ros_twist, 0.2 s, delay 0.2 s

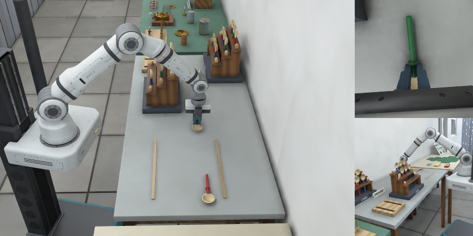R 596 289 864, -2 5 -100, 97 23 0, 11. Base. Camera 812 -1126 1969, -17 78 -60, 98 21 0

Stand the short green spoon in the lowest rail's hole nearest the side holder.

twist: {linear: {x: -0.004, y: -0.001, z: 0.119}, angular: {x: -0.13, y: -0.02, z: 0.13}}
gripper: {position: 0.000}
cmd_vel: {linear: {x: 0.000, y: 0.000}, angular: {z: 0.00}}
